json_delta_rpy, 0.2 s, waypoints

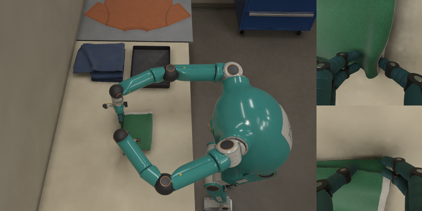R 662 -13 36, -1 0 -100, 27 -96 0, 40, tips 0 -29 145, 12 28 147, -12 28 147. L 599 150 33, 3 -34 -94, -13 93 -34, 30, tips 0 24 145, 12 -23 146, -12 -23 147. Base. Camera 306 1023 1651, 8 -58 -81, -99 -14 0

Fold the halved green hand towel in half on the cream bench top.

{"right": {"position": {"x": 0.0, "y": 0.1, "z": 0.3}, "thumb": {"thumb_x": 0.0, "thumb_y": -0.1, "thumb_z": 0.0}, "index": {"index_x": 0.0, "index_y": -0.3, "index_z": -0.1}, "middle": {"middle_x": 0.0, "middle_y": -0.3, "middle_z": -0.1}}, "left": {"position": {"x": 0.1, "y": 0.1, "z": -0.1}, "rotation": {"roll": 0.9, "pitch": -0.3, "yaw": -0.1}, "thumb": {"thumb_x": 0.0, "thumb_y": 0.2, "thumb_z": 0.1}, "index": {"index_x": 0.0, "index_y": -0.2, "index_z": 0.0}, "middle": {"middle_x": 0.0, "middle_y": -0.4, "middle_z": -0.2}}}
